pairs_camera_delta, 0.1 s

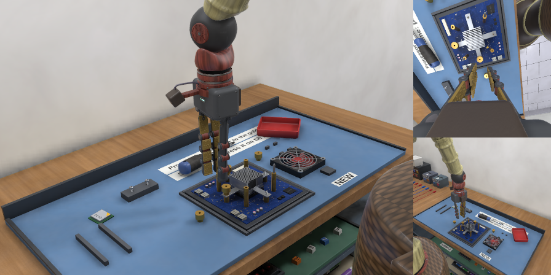R 22 60 987, 4 90 44, 47 37 -80, 27. Camera 596, -4 -90 -43

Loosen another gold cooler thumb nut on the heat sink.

position x=+13 y=+0 z=+13 rotation rx=+1.1 ry=+23.7 rz=+11.4
